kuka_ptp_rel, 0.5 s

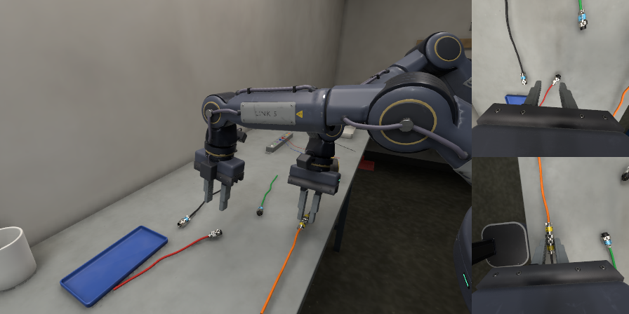R joints -22 56 13 77 -18 51 -48, 507 106 895, 0 29 -96, 100 -2 0, 17. L joints -8 63 -16 34 -8 78 86, 696 222 941, 11 5 -99, -99 9 -11, 37. Torso joints 484. Camera 380 627 1275, 49 -78 -40, -85 -53 -2

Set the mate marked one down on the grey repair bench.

R: PTP_REL {A1 0.46, A2 2.27, A3 -0.55, A4 0.48, A5 -0.55, A6 -2.61, A7 -0.01}
R: GRIP(30.0)
L: PTP_REL {A1 1.46, A2 11.42, A3 -3.69, A4 -11.91, A5 -8.15, A6 -13.41, A7 -13.66}
